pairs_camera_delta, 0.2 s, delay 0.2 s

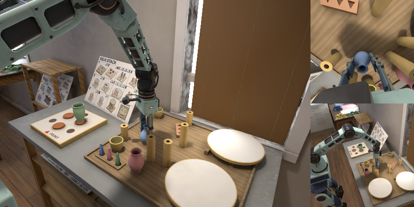R -39 134 839, -2 90 43, 42 40 -82, 51. Base. Camera 539, 2 -90 -44

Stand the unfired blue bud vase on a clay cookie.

position x=-4 y=-23 z=-10 grip=-9 | base forward=+0 left=+0 turn_left=+0.0
